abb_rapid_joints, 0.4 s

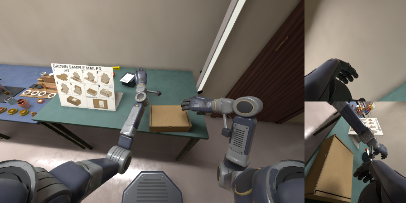R joints 53 28 -34 120 62 -101 -61, 434 -210 935, 42 0 -91, 30 94 14, 65, tips 15 7 124, 21 87 125, 4 87 126, -13 87 121, -27 88 110. L joints -25 33 7 70 -83 -26 68, 725 69 955, 85 17 -50, -52 4 -86, 47, tips 15 -16 124, 21 -78 125, 4 -78 125, -12 -79 122, -28 -81 109. Torso joints 523. Base. Head 0 49. Camera 114 -1 1381, 66 0 -75, 0 -100 0
T_ROB_R: MoveAbsJ [53.5,28.1,-33.9,119.7,61.7,-101.0,-61.1], vmax, fine, tool0;
T_ROB_R: g_MoveTo 65.0;
T_ROB_R: Set_thumb [14.8,6.7,124.2];
T_ROB_R: Set_index [20.8,86.6,125.1];
T_ROB_R: Set_middle [4.3,86.9,125.5];
T_ROB_R: Set_ring [-12.7,87.1,121.1];
T_ROB_R: Set_little [-27.2,88.0,109.6];
T_ROB_L: MoveAbsJ [-25.2,33.1,6.8,69.6,-82.9,-25.6,68.0], vmax, fine, tool0;
T_ROB_L: g_MoveTo 47.4;
T_ROB_L: Set_thumb [14.9,-15.7,124.2];
T_ROB_L: Set_index [21.3,-78.1,125.4];
T_ROB_L: Set_middle [3.6,-78.0,125.3];
T_ROB_L: Set_ring [-12.2,-78.7,121.5];
T_ROB_L: Set_little [-27.7,-81.1,109.5];
Set_torso [522.6];
Set_base [0.0,0.0,0.0];
Set_head [0.0,48.7];

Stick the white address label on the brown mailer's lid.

T_ROB_R: MoveAbsJ [54.0,27.7,-33.6,120.5,62.1,-101.5,-61.2], vmax, fine, tool0;
T_ROB_R: g_MoveTo 65.1;
T_ROB_R: Set_thumb [14.9,7.5,123.9];
T_ROB_R: Set_index [20.7,86.1,125.9];
T_ROB_R: Set_middle [4.4,87.1,125.6];
T_ROB_R: Set_little [-27.2,90.1,109.2];
T_ROB_L: MoveAbsJ [-25.6,32.6,6.8,70.8,-82.4,-25.9,67.2], vmax, fine, tool0;
T_ROB_L: Set_thumb [15.0,-15.8,124.6];
T_ROB_L: Set_index [21.3,-78.0,125.4];
T_ROB_L: Set_middle [3.5,-78.1,125.3];
T_ROB_L: Set_ring [-12.2,-78.5,121.5];
T_ROB_L: Set_little [-27.7,-80.9,109.5];
Set_base [55.0,29.5,3.2];
Set_head [-0.2,48.7];
